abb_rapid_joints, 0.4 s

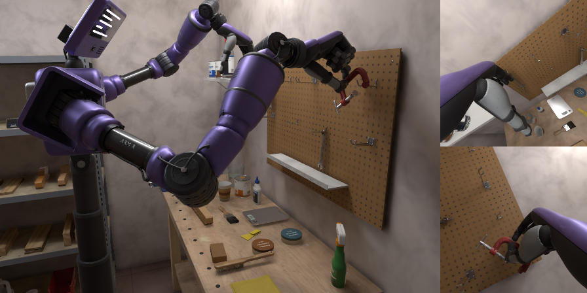R joints 58 49 -20 102 44 -57 -12, 957 -543 759, 77 -22 -60, 61 51 60, 0, tips 33 65 197, 31 100 196, 12 79 111, -18 75 98, -39 73 89. L joints 108 20 -64 81 68 -105 54, 821 129 807, 0 0 -100, -100 0 0, 168, tips 26 18 216, 37 -182 218, 7 -183 219, -22 -184 213, -49 -181 180. Torso joints 733. Camera 177 -1476 811, 30 92 -24, 95 -32 -3
T_ROB_R: MoveAbsJ [58.5,49.2,-19.6,102.3,43.5,-57.4,-11.9], vmax, fine, tool0;
T_ROB_R: g_MoveTo 0.0;
T_ROB_R: Set_thumb [32.8,64.8,196.7];
T_ROB_R: Set_index [31.2,100.2,196.0];
T_ROB_R: Set_middle [11.6,78.6,110.6];
T_ROB_R: Set_ring [-17.6,75.1,98.5];
T_ROB_R: Set_little [-38.8,72.9,89.5];
T_ROB_L: MoveAbsJ [108.0,20.4,-64.0,81.2,67.8,-104.8,53.6], vmax, fine, tool0;
T_ROB_L: g_MoveTo 168.0;
T_ROB_L: Set_thumb [26.3,18.5,216.2];
T_ROB_L: Set_index [36.9,-182.4,218.3];
T_ROB_L: Set_middle [7.0,-183.0,219.2];
T_ROB_L: Set_ring [-21.9,-184.0,212.7];
T_ROB_L: Set_little [-49.1,-180.7,180.0];
Set_torso [732.6];

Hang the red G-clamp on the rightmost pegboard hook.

T_ROB_R: MoveAbsJ [57.6,49.9,-23.2,103.1,39.4,-55.1,-17.3], vmax, fine, tool0;
T_ROB_R: Set_thumb [36.4,98.3,174.7];
T_ROB_R: Set_index [34.2,82.1,189.2];
T_ROB_R: Set_middle [11.5,78.7,110.5];
T_ROB_R: Set_ring [-18.3,74.7,98.2];
T_ROB_R: Set_little [-37.2,73.1,90.2];
T_ROB_L: MoveAbsJ [108.0,20.3,-63.9,81.1,67.9,-104.8,53.5], vmax, fine, tool0;
